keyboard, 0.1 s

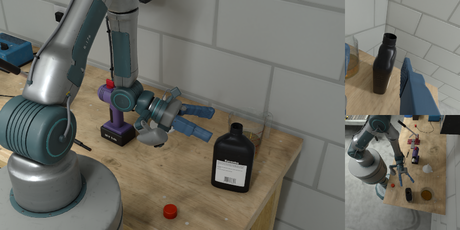R 104 761 1009, 90 34 -28, -30 0 -95, 90. Camera 1846, 1 57 82, 100 -1 0

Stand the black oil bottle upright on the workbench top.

> a5 r6 w2
